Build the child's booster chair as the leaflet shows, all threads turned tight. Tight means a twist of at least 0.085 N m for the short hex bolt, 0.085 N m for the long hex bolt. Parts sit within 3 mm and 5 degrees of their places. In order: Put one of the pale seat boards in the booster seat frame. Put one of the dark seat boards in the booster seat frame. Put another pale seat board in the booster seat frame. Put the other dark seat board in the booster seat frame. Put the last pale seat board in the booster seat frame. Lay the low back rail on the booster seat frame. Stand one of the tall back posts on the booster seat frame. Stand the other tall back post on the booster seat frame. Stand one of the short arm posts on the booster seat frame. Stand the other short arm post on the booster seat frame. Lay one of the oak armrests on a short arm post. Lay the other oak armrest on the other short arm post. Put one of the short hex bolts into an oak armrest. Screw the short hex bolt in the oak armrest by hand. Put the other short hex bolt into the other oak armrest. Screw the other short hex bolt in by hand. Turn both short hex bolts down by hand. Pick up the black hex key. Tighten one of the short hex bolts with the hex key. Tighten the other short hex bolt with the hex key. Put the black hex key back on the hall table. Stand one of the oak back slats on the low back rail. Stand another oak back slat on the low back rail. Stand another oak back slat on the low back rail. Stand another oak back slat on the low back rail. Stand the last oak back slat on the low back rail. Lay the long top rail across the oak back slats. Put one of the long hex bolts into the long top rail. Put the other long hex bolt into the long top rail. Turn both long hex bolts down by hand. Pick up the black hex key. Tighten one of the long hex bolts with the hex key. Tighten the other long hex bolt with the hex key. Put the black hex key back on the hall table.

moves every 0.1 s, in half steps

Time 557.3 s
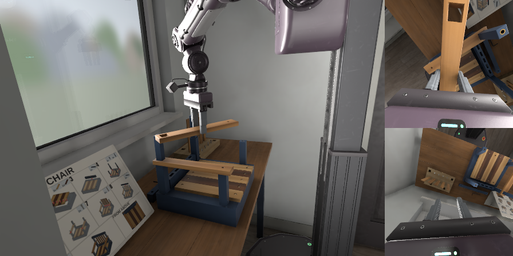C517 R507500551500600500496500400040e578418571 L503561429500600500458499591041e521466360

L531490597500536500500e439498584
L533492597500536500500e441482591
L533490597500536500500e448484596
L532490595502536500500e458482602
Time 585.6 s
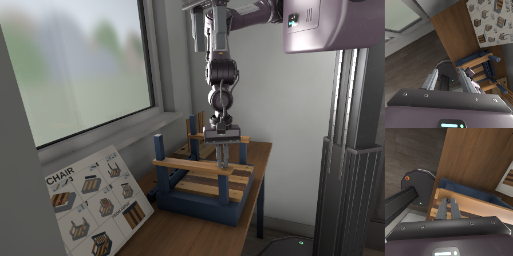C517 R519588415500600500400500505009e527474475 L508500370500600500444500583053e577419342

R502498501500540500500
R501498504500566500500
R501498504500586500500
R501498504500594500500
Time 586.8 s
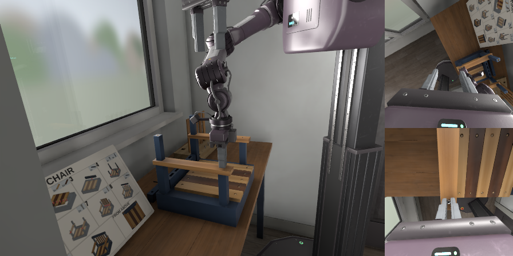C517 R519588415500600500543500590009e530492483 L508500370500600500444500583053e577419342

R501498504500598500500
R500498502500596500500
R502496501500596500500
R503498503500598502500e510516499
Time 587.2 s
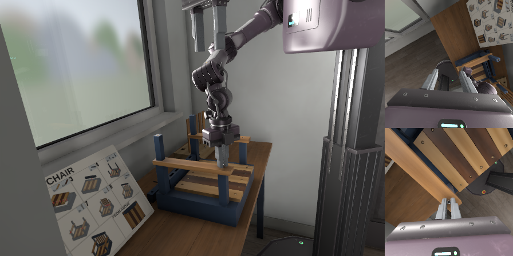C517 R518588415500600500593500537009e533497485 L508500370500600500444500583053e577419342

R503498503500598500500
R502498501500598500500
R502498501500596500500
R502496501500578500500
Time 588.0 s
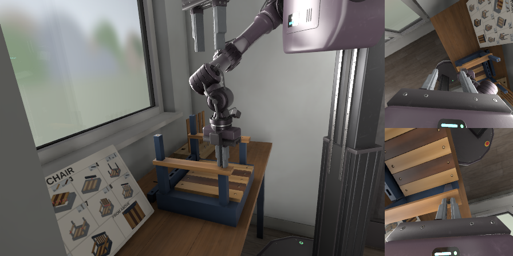C517 R519588416500600500580500439009e537503486 L508500370500600500444500583053e577419342

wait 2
R502496501
R502494501
hold
R502496501498500500500
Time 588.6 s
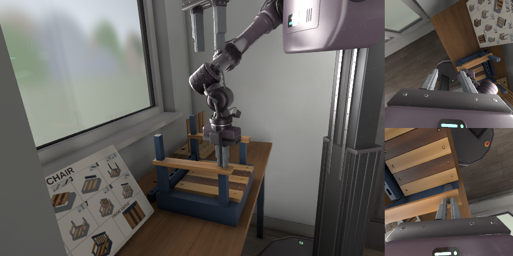C517 R519588415500600500580500440009e537503485 L508500370500600500444500583053e577419342

hold
hold
R503496503500500500513
hold
hold
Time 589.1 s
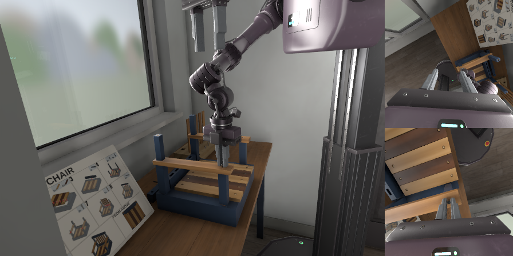C517 R519588415500600500580500440009e537503486 L508500370500600500444500583053e577419342

R500498502
hold
hold
R503488503e493490498
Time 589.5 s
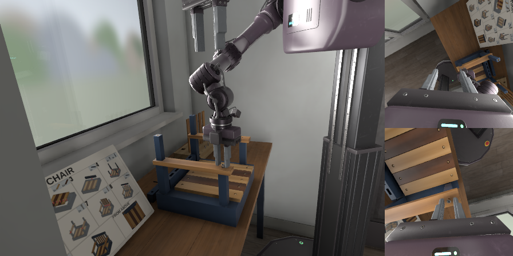C517 R519587415500600500580500440022e537503486 L509500370500600500444500583053e577419342

R503468503e484478500
R502446508e473464507
R503422520500504500500e459440519
R505418542500510500500e452424537
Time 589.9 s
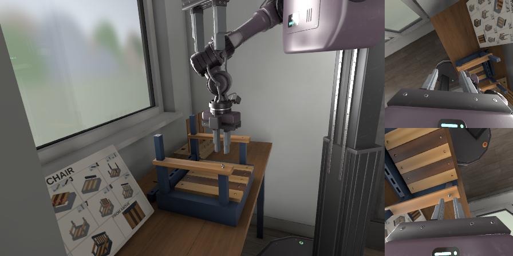C517 R519574418499600499578500438022e530495489 L508500370500600500444500583053e577419342

R508436570500518500500e456430563
R512464594500524500500e469448582
R513492606500526498500e480452590
R511512609500528498500e490456589
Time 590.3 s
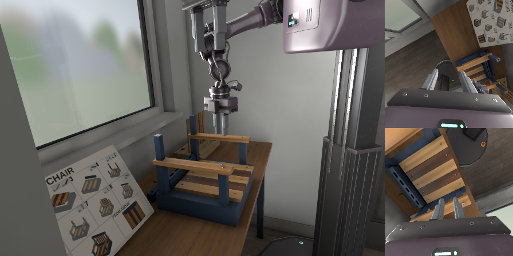C517 R520568435499600499568500427022e523482507 L508500370500600500444500583053e577419342

R513520608501528498500e503476592
R513524608501528498500e517500593
R513524608500528500500e529508598
R513524608500528500500e535502598
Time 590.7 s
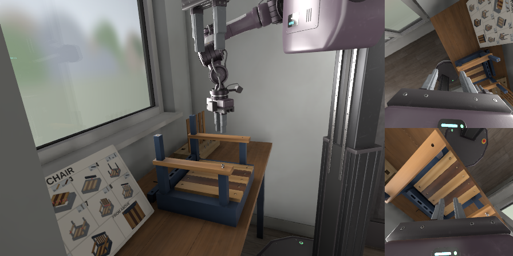C517 R523573462500600500548500412022e527480528 L508500370500600500444500583053e577419342

R511524607500528500500e540496593
R511524607500528500500
R511522607500526500500
R513522606500526500500
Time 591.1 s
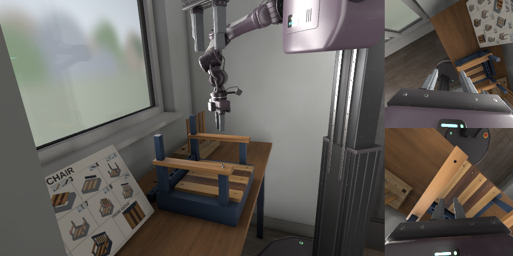C517 R526579485500600500528500404022e538479549 L508500371500600500444500583053e577419342

R513524606500528500500
R513524606500528500500
R511522607500528500500e561476555
R506522606500528500500
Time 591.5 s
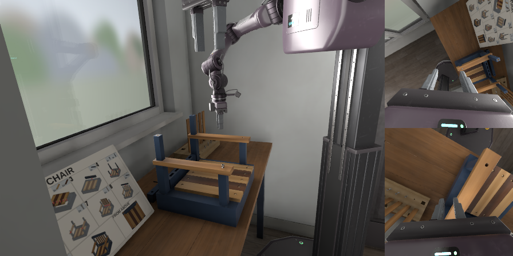C517 R528584506500600500509500400022e553474565 L508500371500600500444500583053e577419342

R500522603500528502500
R496524604500528500500
R487524604500528500500
R479522602502528500500
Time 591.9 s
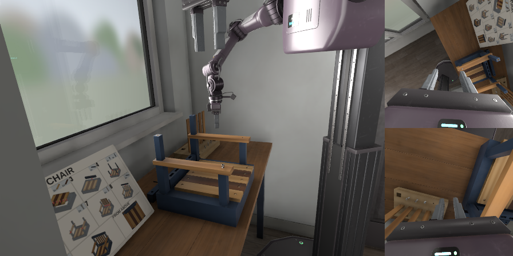C517 R527589530500600499488499401022e565470572 L508500371500600500444500583053e577419342

R469520599502530500500
R463522596500528502500
R460528593500528502500
R458538585500526500500e466518482
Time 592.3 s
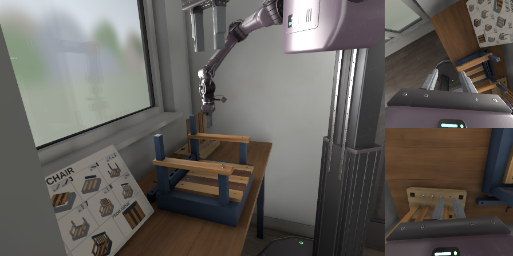C517 R518596554500600500463500407022e566471572 L508500371500600500444500583053e577419342

R461556572500522500500
R469574555500516502500
R483590537502512500500
R492584518
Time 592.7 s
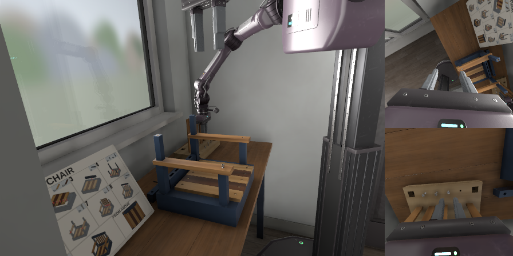C517 R511614566501600500453500412022e557481565 L508500371500600500444500583053e577419342

R500564506500502502500
R504538501
R504516499
hold
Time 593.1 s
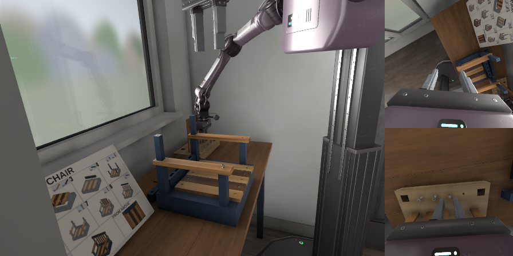C517 R511622566500600500453500412022e554489559 L509500371500600500444500583053e577419342

hold
R501496498
hold
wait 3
R503498495
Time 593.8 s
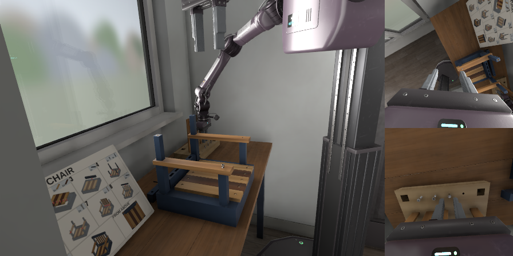C517 R511621566500600500453500412022e554489559 L508500371500600500444500583053e577419342

hold
hold
R501498498
hold
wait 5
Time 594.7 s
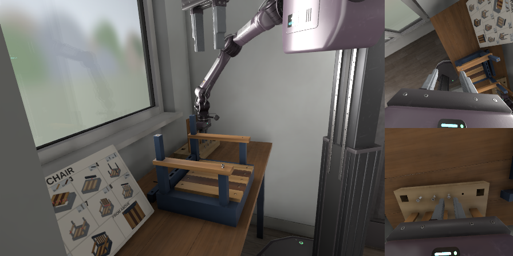C517 R511622566500600500453500412022e554489559 L508500371500600500444500583053e577419342

R502514500
R504530499502502500500
R503534497
R502528500500500500500
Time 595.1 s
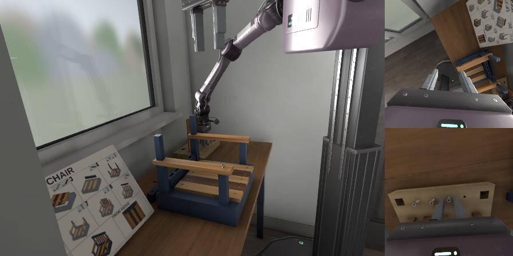C517 R511628566500600500452500412022e552494555 L508500371500600500444500583053e577419342

R504516499
hold
hold
hold
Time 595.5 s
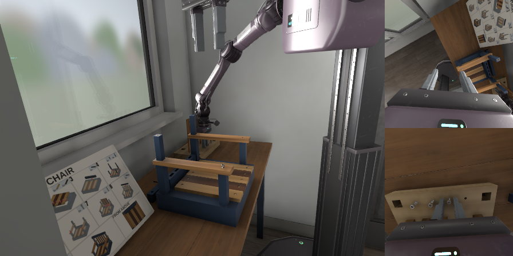C517 R511629566500600500452500412022e552497553 L508500371500600500444500583053e577419342

R501498498500500500478 L503498497500500500464
hold
hold
L504500499
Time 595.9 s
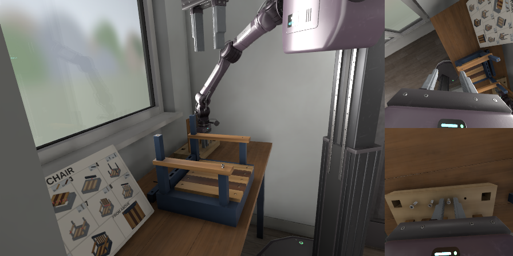C517 R511630566500600500452500412021e552497553 L508500371500600500444500583053e577419342

hold
hold
hold
hold
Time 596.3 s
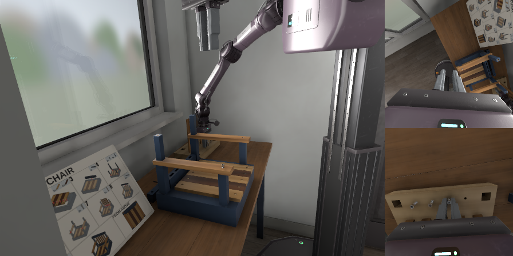C517 R511630566500600500452500412008e552497553 L508500371500600500444500583017e577419342

R502488500 L504502501500496500500
R502470500 L506508507500488500500
R503454497 L506516515500478500500
R503446497e506452532 L507524521500470502500
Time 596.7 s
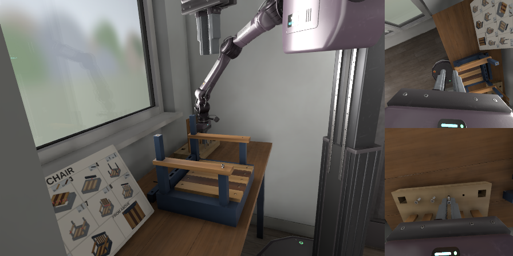C517 R511623566500600500452500412008e553492557 L509503374500600499434500575017e576420342

R506432492500496500500e507442535 L511528526500466502500
R512414481500492500500 L511528526500464500500
R522408464500486500500 L508528525502462500500
R529414443500480500500 L509530527500462500500
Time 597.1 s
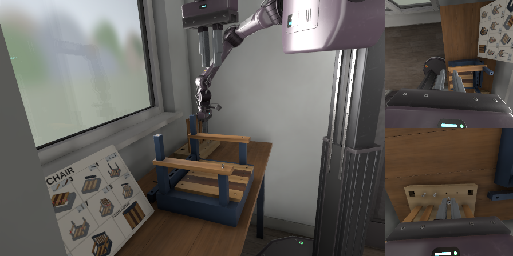C517 R514605560499600500460500409008e559477567 L510509380500600500416500553017e573423341

R535428427500474498500 L511530526500462500500
R542444415500468498500 L509528527500464500500
R547458408500464500500 L509528527500464500500
R546464406500464500500 L509528527500462502500
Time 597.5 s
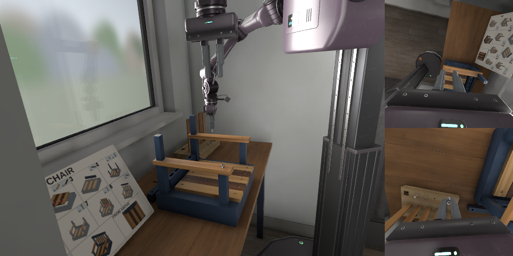C517 R523593541500600500483500401008e566470572 L512516386500600499404500528017e569427342

R548466405500464500500 L509530527502462501500e482512509
R548468405500462500500 L509530527502464500500
R548468405500462498500 L509528527500464500500
R546468406500464498500 L509528527500462500500
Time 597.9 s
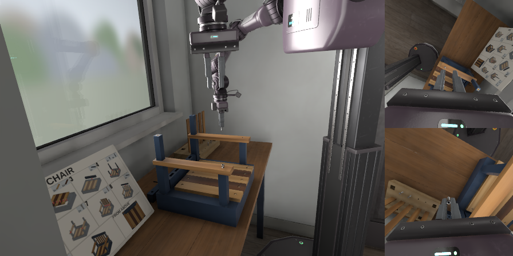C517 R532587523500600500509500400008e564470571 L513522392500600500400500503017e566430344

R546466406500464500500e459510477 L509528527500462500500
R548466405500464500500 L509528527500464500500
R548466405500464500500 L509528527500464500500
R548468405500464500500 L509530527500462502500
